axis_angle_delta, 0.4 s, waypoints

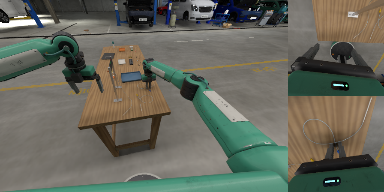R 783 -81 14, -7 -1 -100, 22 -98 0, 16. L 519 245 224, 0 0 -100, 0 -100 0, 110. Camera 139 -3 536, 72 -4 -69, -6 -100 0

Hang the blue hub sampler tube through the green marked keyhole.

right position: 0.0 0.0 -0.2; rotation: -0.03 0.04 1.00 2.7
left position: 0.0 0.0 0.0; rotation: 0.70 -0.71 0.03 0.1
